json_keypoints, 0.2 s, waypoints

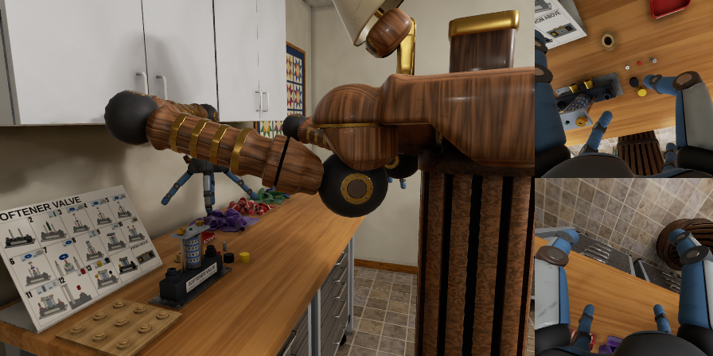R 247 -723 1133, 0 0 -100, 24 97 0, 195, tips 0 -110 179, 109 0 179, 0 109 179, -109 0 179. L 628 -11 1152, -1 0 -100, 57 -82 0, 87, tips 0 60 179, 145 0 158, 0 -47 179, -146 0 157. Base. Camera -104 876 1411, 50 -85 -15, -87 -50 -3
{"right": {"points": [247.6, -723.3, 1252.6, 221.0, -827.6, 1132.5, 273.8, -618.7, 1132.6], "thumb": [0.0, -109.6, 178.9], "index": [109.4, 0.0, 179.0], "middle": [0.0, 109.4, 179.0], "ring": [-109.4, 0.0, 179.0]}, "left": {"points": [629.2, -10.4, 1272.1, 658.5, -54.5, 1152.0, 598.0, 33.5, 1152.3], "thumb": [0.0, 59.8, 179.1], "index": [145.3, 0.1, 157.8], "middle": [0.3, -46.5, 179.2], "ring": [-145.7, -0.1, 157.5]}, "base": [0.0, 0.0, 0.000]}

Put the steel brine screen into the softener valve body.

{"right": {"points": [247.9, -723.4, 1252.4, 221.3, -827.6, 1132.3, 274.1, -618.7, 1132.5]}, "left": {"points": [636.2, -40.0, 1242.3, 665.5, -70.2, 1122.3, 607.1, -9.6, 1122.3], "thumb": [0.0, 47.3, 179.1], "index": [144.8, 0.1, 158.3], "middle": [0.3, -33.6, 179.2], "ring": [-145.7, -0.1, 157.3]}, "base": [0.0, -0.1, 0.000]}
